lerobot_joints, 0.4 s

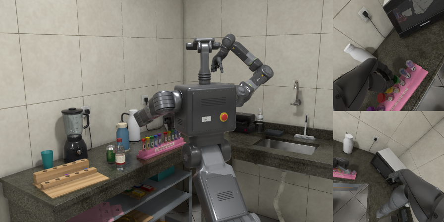R joints 126 63 -72 102 -88 106 -142, 392 -330 539, 0 0 -100, 100 0 0, 96, tips 15 -12 123, 21 106 124, 4 106 125, -13 107 122, -28 104 102. L joints 65 4 -71 82 26 -90 72, 540 -53 145, 0 0 -100, -100 -10 0, 0, tips 15 -39 124, 24 -54 125, 6 -51 125, -10 -40 66, -22 -39 60. Torso joints 330. Base. Camera -1383 804 681, 90 -39 -19, -40 -92 -1
{"right_j1.pos": 125.8, "right_j2.pos": 63.4, "right_j3.pos": -71.9, "right_j4.pos": 101.7, "right_j5.pos": -87.6, "right_j6.pos": 106.2, "right_j7.pos": -141.6, "right_grip.pos": 100, "right_thumb_x.pos": 15.0, "right_thumb_y.pos": -12.0, "right_thumb_z.pos": 123.1, "right_index_x.pos": 21.1, "right_index_y.pos": 105.6, "right_index_z.pos": 124.2, "right_middle_x.pos": 4.0, "right_middle_y.pos": 106.3, "right_middle_z.pos": 125.3, "right_ring_x.pos": -12.5, "right_ring_y.pos": 106.7, "right_ring_z.pos": 121.6, "right_little_x.pos": -28.1, "right_little_y.pos": 104.4, "right_little_z.pos": 102.2, "left_j1.pos": 65.5, "left_j2.pos": 4.4, "left_j3.pos": -70.9, "left_j4.pos": 81.6, "left_j5.pos": 26.0, "left_j6.pos": -90.3, "left_j7.pos": 71.8, "left_grip.pos": 0, "left_thumb_x.pos": 15.2, "left_thumb_y.pos": -38.6, "left_thumb_z.pos": 124.0, "left_index_x.pos": 24.1, "left_index_y.pos": -53.7, "left_index_z.pos": 125.1, "left_middle_x.pos": 6.0, "left_middle_y.pos": -50.5, "left_middle_z.pos": 125.2, "left_ring_x.pos": -9.8, "left_ring_y.pos": -40.4, "left_ring_z.pos": 66.1, "left_little_x.pos": -21.5, "left_little_y.pos": -39.4, "left_little_z.pos": 59.6, "t1.pos": 329.7, "forward.pos": 0.0, "left.pos": 0.0, "turn_left.pos": 0.0}

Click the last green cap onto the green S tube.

{"right_j1.pos": 125.8, "right_j2.pos": 63.4, "right_j3.pos": -71.9, "right_j4.pos": 101.7, "right_j5.pos": -87.6, "right_j6.pos": 106.1, "right_j7.pos": -141.6, "right_grip.pos": 100, "right_thumb_x.pos": 14.9, "right_thumb_y.pos": -12.0, "right_thumb_z.pos": 123.1, "right_index_x.pos": 21.1, "right_index_y.pos": 105.6, "right_index_z.pos": 124.3, "right_middle_x.pos": 3.9, "right_middle_y.pos": 106.3, "right_middle_z.pos": 125.3, "right_ring_x.pos": -12.6, "right_ring_y.pos": 106.7, "right_ring_z.pos": 121.6, "right_little_x.pos": -28.2, "right_little_y.pos": 104.3, "right_little_z.pos": 102.2, "left_j1.pos": 65.1, "left_j2.pos": 3.8, "left_j3.pos": -71.2, "left_j4.pos": 80.4, "left_j5.pos": 25.6, "left_j6.pos": -90.0, "left_j7.pos": 72.2, "left_grip.pos": 0, "left_thumb_x.pos": 15.7, "left_thumb_y.pos": -46.7, "left_thumb_z.pos": 122.2, "left_index_x.pos": 22.7, "left_index_y.pos": -48.6, "left_index_z.pos": 124.3, "left_middle_x.pos": 6.0, "left_middle_y.pos": -47.2, "left_middle_z.pos": 123.8, "left_ring_x.pos": -9.8, "left_ring_y.pos": -40.4, "left_ring_z.pos": 65.1, "left_little_x.pos": -21.4, "left_little_y.pos": -39.4, "left_little_z.pos": 58.7, "t1.pos": 329.7, "forward.pos": -0.1, "left.pos": 0.1, "turn_left.pos": 0.0}
